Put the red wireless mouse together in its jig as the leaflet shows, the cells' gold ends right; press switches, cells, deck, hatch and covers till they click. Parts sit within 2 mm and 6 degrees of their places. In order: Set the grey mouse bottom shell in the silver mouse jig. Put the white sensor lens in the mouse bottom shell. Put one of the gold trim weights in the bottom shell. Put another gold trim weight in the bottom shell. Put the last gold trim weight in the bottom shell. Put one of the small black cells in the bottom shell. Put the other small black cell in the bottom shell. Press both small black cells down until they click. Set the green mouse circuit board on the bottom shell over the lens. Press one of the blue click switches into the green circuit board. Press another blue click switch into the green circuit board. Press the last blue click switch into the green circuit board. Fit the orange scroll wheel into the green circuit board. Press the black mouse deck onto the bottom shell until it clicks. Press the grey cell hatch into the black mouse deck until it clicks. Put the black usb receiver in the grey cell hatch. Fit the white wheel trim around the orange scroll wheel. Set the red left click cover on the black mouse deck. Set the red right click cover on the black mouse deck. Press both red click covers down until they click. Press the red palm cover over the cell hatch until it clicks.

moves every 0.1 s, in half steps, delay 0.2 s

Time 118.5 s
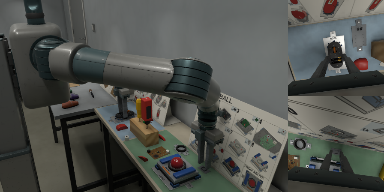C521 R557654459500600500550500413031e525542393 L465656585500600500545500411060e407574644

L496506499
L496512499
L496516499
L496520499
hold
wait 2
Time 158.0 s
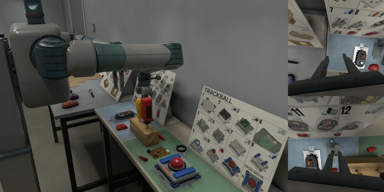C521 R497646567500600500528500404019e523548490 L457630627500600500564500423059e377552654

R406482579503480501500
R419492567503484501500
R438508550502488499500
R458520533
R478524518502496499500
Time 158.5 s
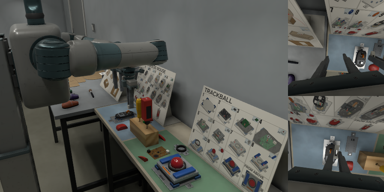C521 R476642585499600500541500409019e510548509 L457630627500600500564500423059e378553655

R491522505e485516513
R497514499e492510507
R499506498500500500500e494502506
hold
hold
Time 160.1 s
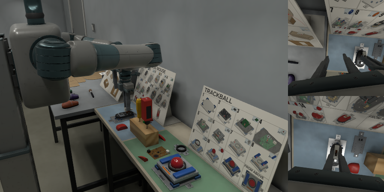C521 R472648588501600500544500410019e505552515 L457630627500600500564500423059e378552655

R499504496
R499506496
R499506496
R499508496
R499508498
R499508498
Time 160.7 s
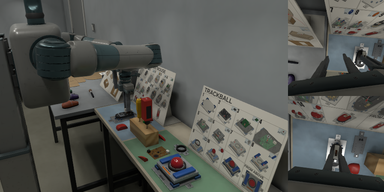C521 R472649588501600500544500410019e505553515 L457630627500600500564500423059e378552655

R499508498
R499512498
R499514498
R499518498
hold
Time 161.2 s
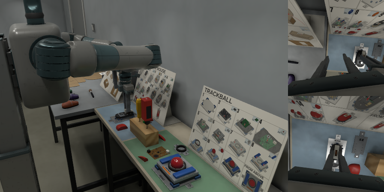C521 R472650588501600500544500410019e504553515 L457630627500600500564500423059e378552654

hold
hold
R499508496
R499512496
R499516496
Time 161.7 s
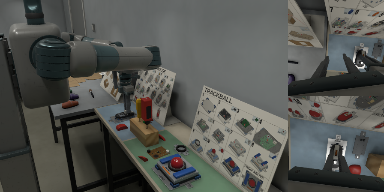C521 R472652588501600500544500410019e504555515 L457630627500600500564500423059e378552654

R499520496
hold
R499520498
hold
hold
R499510498
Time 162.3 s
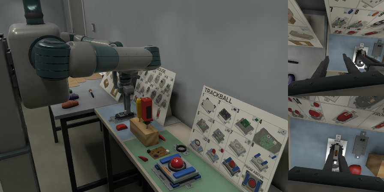C521 R472653588501600500544500410019e504555515 L457630627500600500564500423059e378552654

R499502498
R499500496
R499500496502500499510
R499498496502500499506
hold
hold
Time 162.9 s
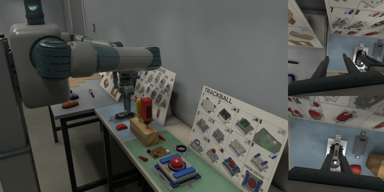C521 R472653588501600500544500410029e504555515 L457630627500600500564500423059e378553655

R499494498
R499486498
R501472497
R503452495
R506438487e516458491
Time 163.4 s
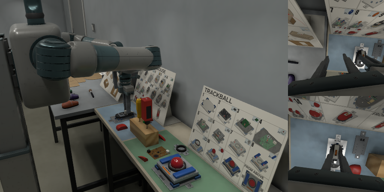C521 R472651588501600500544500410025e505554515 L457630627500600500564500423059e378552655

R524438463e534456470
R543446433500500500536e553452445 L501498496
R565460403 L506496485
R579468383 L514494472
R587472374 L527492449
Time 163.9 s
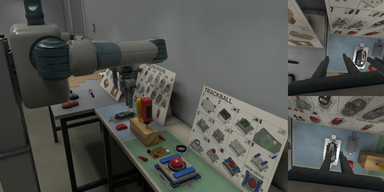C521 R477640582501600501544500410045e510546510 L457630627500600500564500423059e378553655

R590474369e571468376 L541490426
R590476369 L559488396
R589478368 L569486378e625518476
R589478368 L577484363e639516467
R589480368 L578484361
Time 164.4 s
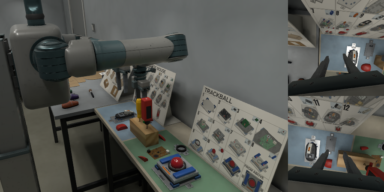C521 R496635556501600501544501410061e527539484 L466629614500600500564500423059e388555654

R589482368 L580488358
R588480370498502501500 L580488358
R588480370e511484362 L580490358
R588482370e503482362 L580490358
R590482369498500501500e495484365 L580492358
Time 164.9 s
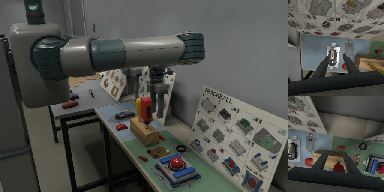C521 R516631528501600501544501410061e535534453 L483626584500600500564501423059e419559644

R588482370e488488369 L580494358
R585484373e483494377 L580496358
R581486381e479492391 L578498359
R572490394 L576502361
R562494408 L574508366
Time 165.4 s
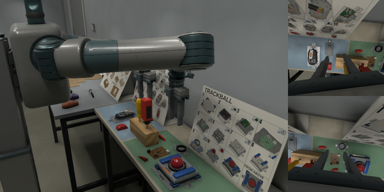C521 R537627498500600501544501410061e533530418 L503625551499600501564501423059e453562619

R548504429 L567516379
R534512449 L560528394
R518518473 L544548422
R507518489 L529570448
R499512498 L517590473
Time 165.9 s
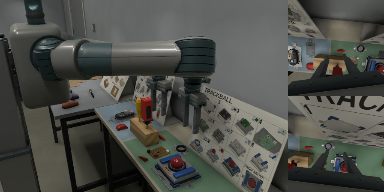C521 R547628484500600501544501410061e530531406 L517628527499600501564501423059e467564598

L507598489
L501590497
L497574499
L497552499
L498534501
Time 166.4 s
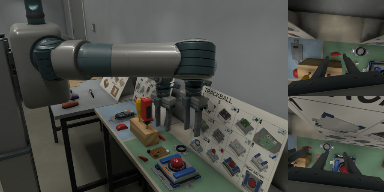C521 R548630483500600500544500410061e530532405 L520647522499600501564501423059e469573589

L498516501
L496506501
hold
hold
hold
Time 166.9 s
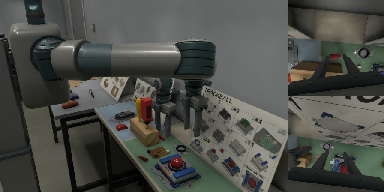C521 R548630483500600500544500410061e530532405 L520653522500600500564500423059e467577588

hold
hold
R497498503 L497498503
R496498506
L497498503
L497498503
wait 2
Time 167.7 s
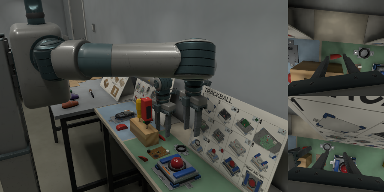C521 R548630484500600500544500410061e530532406 L520653522500600500564500423059e467577588

hold
L498504501
L498510501
L498518501
L498520501
L498522501
L498522501
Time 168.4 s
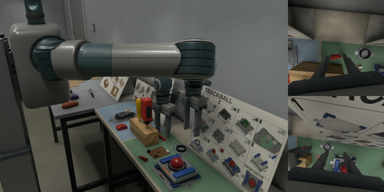C521 R548630484500600500544500410061e530533406 L520655522500600500564500423059e467578588

L498520501
L496516501
hold
L496504501498500501490
hold
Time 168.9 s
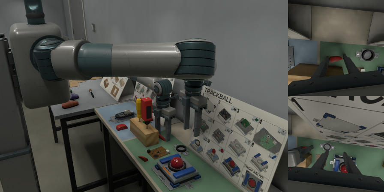C521 R548630484500600500544500410061e530532406 L520660523500600500564500423059e466581587

hold
L498502501
hold
L498500501
L498498501
L498488501
L498472501
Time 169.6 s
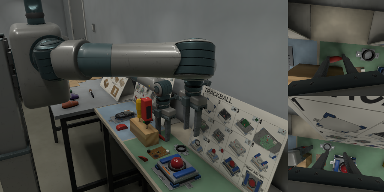C521 R548630484500600500544500410061e530533406 L520660522500600500564500423051e466581587

L496444501500496500500
L494416502500492500500
L495388504500480500500
L492370509500470500500e516434522
L489362516500460500500
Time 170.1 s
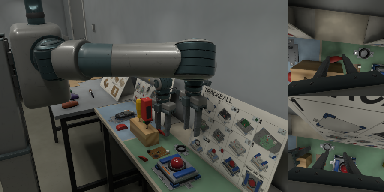C521 R548630484500600500544500410061e530532406 L520648523500600499567500426051e467575590

L478364528500454500500
L462382552501452502500
L446404579501450502500
L431438603501450502500
L422464614501450502500
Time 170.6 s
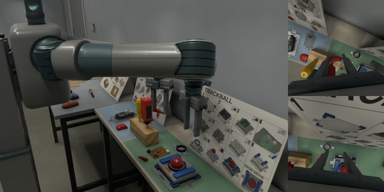C521 R548630484500600500544500410061e530533406 L515622530500600500587499451051e466562600

L417490620501450502500
L418504622501450502500
L417518620501450502500
L419528619501450502500
L421538617501450502500
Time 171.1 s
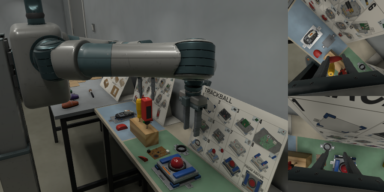C521 R548630484500600500544500410061e530533406 L500618552501600500599499483051e453562619

L422548614499450503500
L423558612501452502500
L426564607500452500500
L430568601500456500500e382520551
L436570593500460500500e390516543
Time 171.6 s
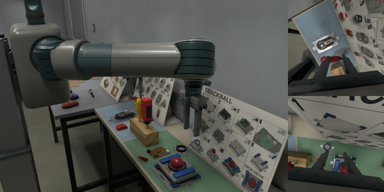C521 R548630484500600500544500410061e530533406 L483627577500600500598500520051e428568637

L447570576501470502500
L458572558501480502500
L475568533
L486562515502496499500
L497546503
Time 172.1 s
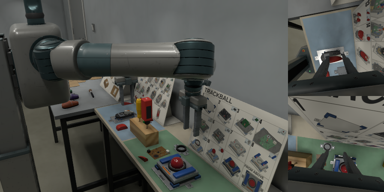C521 R547630484500600500544500410061e530533406 L472643594500600499590501543051e406572645

L499530498
L499516498
hold
hold
hold
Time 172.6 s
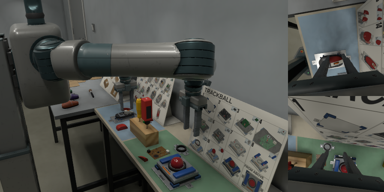C521 R548630484500600500544500410061e530533406 L471651595500600500590500544051e402577645

hold
hold
hold
L499498498
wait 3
L499500496497498499500
L499502496
L499506496
L499508498
L497508499
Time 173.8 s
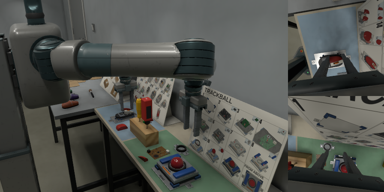C521 R548630484500600500544500410061e530533406 L471651594500600499590500544051e402577645

L497508499
L497506499
L497504499
L497502499
hold
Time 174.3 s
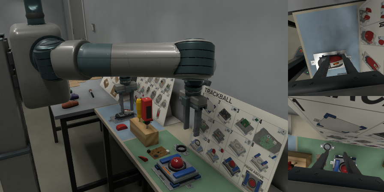C521 R548630484500600500544500410061e530533406 L471653594501600499590500544051e402578644

hold
hold
R489500499500494500500 L497498499500500500505
R479504499500488500500
R461508498500468500500
R451512497500448500500e500502500 L497494499
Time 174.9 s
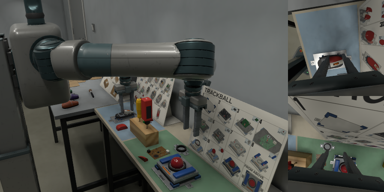C521 R547630484500600500545500411061e530533406 L471654594500600499590500544056e402578644

R442514496500422500500e500500500 L498484501
R438514497500404500500e501498504 L498470501
R436514498500390500500 L497450503
R436516498500386500500 L494434513
R436516496500384500500 L482436542
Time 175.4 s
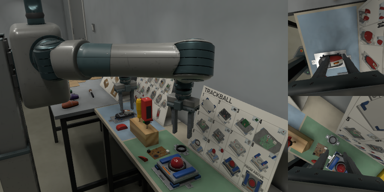C521 R536633483500600500582500443061e530533405 L471651594500600499590500544056e402577645

R436516498500384500500e503502509 L467448574500500500504e445448531
R436516498500384500500e505496515 L453466606
R436516498500382500500 L446476625
R436514498500382500500 L446490623
R438516497500382500500 L453498608
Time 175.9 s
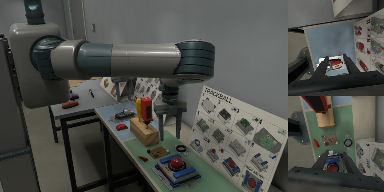C521 R522638483500600500594500534061e530533406 L464640610501600499590500544060e389566651

R438516497500384500500 L465516579503500501500
R437518495498384501500e508514518 L477530552
R438518497500384500500e507520521 L487534525
R440520497500384500500e508518523 L495526510
R442522496500386500500e509520522 L499514503
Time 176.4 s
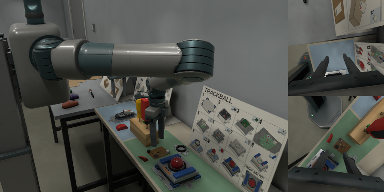C521 R510641482501600500543500590061e531534409 L457643626500600499590500544060e377562653

R444524495500392500500e506532517
R448524496500404500500e505532522 L499500498
R455526498500418500500e506526525
R468532498500436500500e504532518
R480538498501454502500e497546505
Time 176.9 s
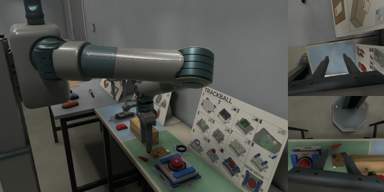C521 R497647482501600500460500592061e533541415 L457645627500600500590500544060e377564652

R491534497501472502500e495542497
R497526497500486500500e499526496
Re499514503
R497506499
hold
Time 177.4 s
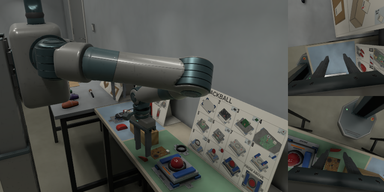C521 R495653482500600500440500580061e532548416 L457645627500600500590500544060e377563652

hold
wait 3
R499500496
hold
hold
hold
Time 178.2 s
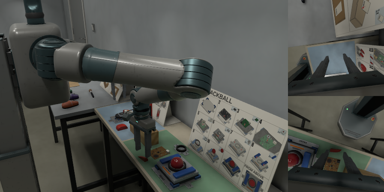C521 R495653482500600500440500580061e532548416 L457645627500600500590500544060e377563652

R499504498
R499510498
R499518498
R499522498500498500500
R499522498
R499522496
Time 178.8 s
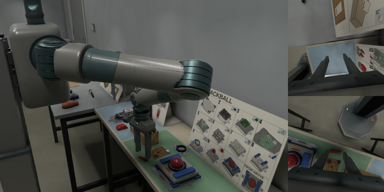C521 R495655481500600500440500580061e532549416 L457645627500600500590500544060e377563652

R499520496
R499516498
hold
R499504498500500500488
hold
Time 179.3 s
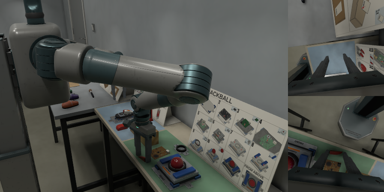C521 R495660481500600500440500580061e532553416 L457645627500600500590500544060e377563652

R499502498
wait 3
R499498498
R499488498
R497472499502502499500
R492448507502506499500
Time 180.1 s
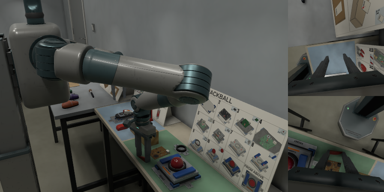C521 R495660481500600500440500580051e532553416 L457646627500600500590500544060e377563652

R483430520500512500500
R468422549500526500500
R453424574500540500500
R443430597500554500500
R438438605500562500500e514494639
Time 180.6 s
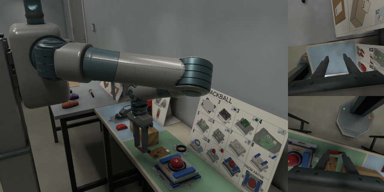C521 R491647488500600500451500587051e534547422 L457645627500600500590500544060e377563652

R438448613500564500500e506502647
R442456618500566500500e499504645
R450466624501566502500e487512641
R457474626501568502500
R465484630501568502500
